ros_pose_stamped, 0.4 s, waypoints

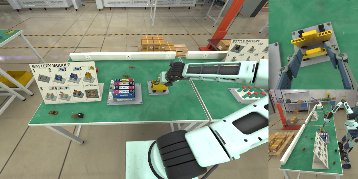R 501 -93 926, 53 -2 -85, -2 -100 1, 60. Base. Camera -4 132 1488, 62 -3 -78, -4 -100 0
pose: {position: {x: 0.5014, y: -0.0933, z: 0.9257}, orientation: {x: 0.961, y: -0.006, z: 0.276, w: 0.007}}
gripper: {position: 0.0598}
base: {forward: 0.0000, left: 0.0000, turn_left: 0.000}

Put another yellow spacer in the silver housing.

pose: {position: {x: 0.5013, y: -0.0934, z: 0.9259}, orientation: {x: 0.961, y: -0.006, z: 0.275, w: 0.008}}
gripper: {position: 0.0269}
